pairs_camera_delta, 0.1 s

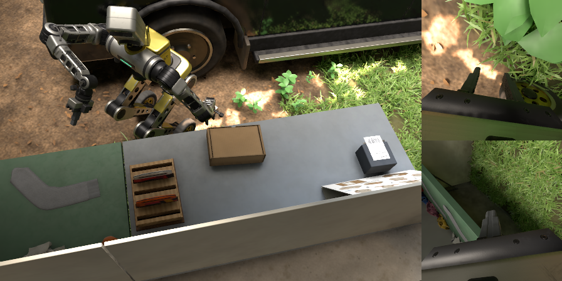R -623 -82 1597, -45 82 36, 42 -16 89, 0. L -5 -132 2343, 0 49 87, -69 63 -36, 50. Base. Camera 2146, 5 -50 -87

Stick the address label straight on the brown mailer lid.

R: position x=+0 y=+0 z=+0 grip=+1 | L: position x=+0 y=+3 z=+5 | base forward=+0 left=+0 turn_left=+0.0
